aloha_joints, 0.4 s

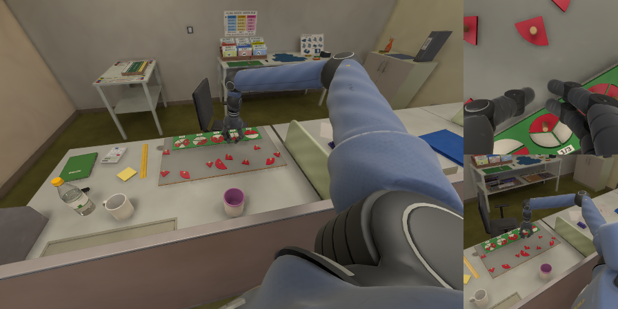R joints 100 55 -113 86 -72 5 89, 824 -522 77, 6 0 -100, 85 53 5, 16, tips 0 -20 177, 15 19 178, -15 18 178. Torso joints 644. Base. Head -34 42. Camera 127 -54 716, 62 -41 -67, -55 -83 0
[1.742, 0.962, -1.977, 1.501, -1.265, 0.079, 1.548, 0.10, 0.000, -0.020, 0.177, 0.015, 0.019, 0.178, -0.015, 0.018, 0.178, 0.644, 0.000, 0.000, 0.000, -0.586, 0.729]

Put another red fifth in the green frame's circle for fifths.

[1.774, 1.113, -1.984, 1.740, -1.274, 0.030, 1.626, 0.10, 0.000, -0.021, 0.177, 0.015, 0.019, 0.178, -0.015, 0.017, 0.178, 0.643, 0.000, 0.000, 0.000, -0.583, 0.727]
